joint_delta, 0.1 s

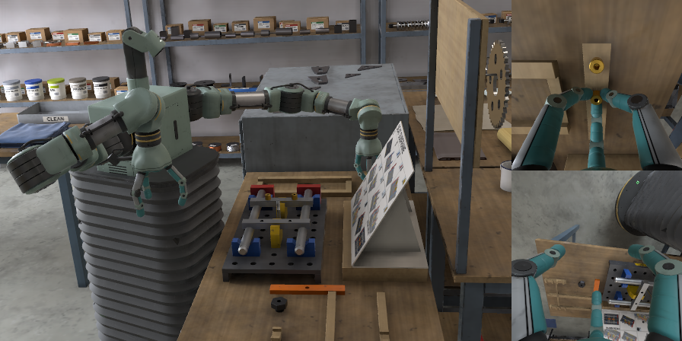R joints 118 73 -87 125 -119 139 95, 330 -358 270, 0 0 -100, 4 100 0, 103, tips 0 -60 147, 52 30 146, -51 29 147. L joints 82 51 -91 49 -119 98 19, 567 521 31, 0 0 -100, 64 77 0, 13, tips 0 14 147, 13 -8 147, -12 -7 146. Torso joints 278. Base. Camera 1242 -1465 867, -46 81 -35, 88 47 -7

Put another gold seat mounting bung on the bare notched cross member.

R500500500500500500500501t500500500i500500500m500500500 L504503499506499503501487t500491496i489507494m510505494 B500500500
